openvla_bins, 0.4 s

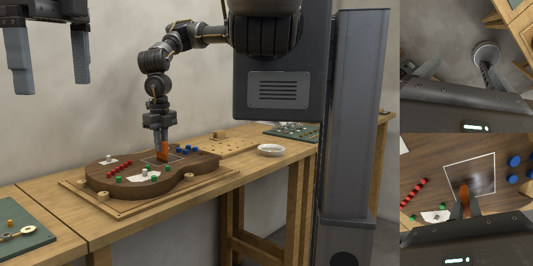R -130 48 1180, 2 97 25, 72 -18 67, 15. L -186 -70 455, 1 97 24, 23 -24 94, 110. Base. Camera 443, -1 -97 -24

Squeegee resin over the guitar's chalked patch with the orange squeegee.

108 130 113 128 128 128 17 128 128 128 128 128 128 255 128 128 128
